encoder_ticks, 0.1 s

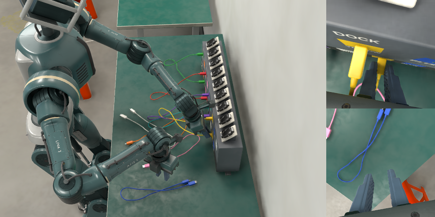R joints 38 71 -35 110 79 -96 -25, 404 -371 177, 4 6 -100, 83 -56 0, 24. L joints 66 -10 -88 46 43 -66 65, 592 -82 50, 46 1 -89, -1 -100 -1, 13. Torso joints 444. Base. Camera 408 -1256 1427, 0 69 -72, 100 -3 -2
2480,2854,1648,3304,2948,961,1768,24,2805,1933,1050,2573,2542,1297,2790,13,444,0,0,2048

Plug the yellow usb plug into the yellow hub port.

2480,2855,1648,3304,2948,961,1768,24,2804,1938,1049,2585,2531,1298,2801,0,445,0,0,2048
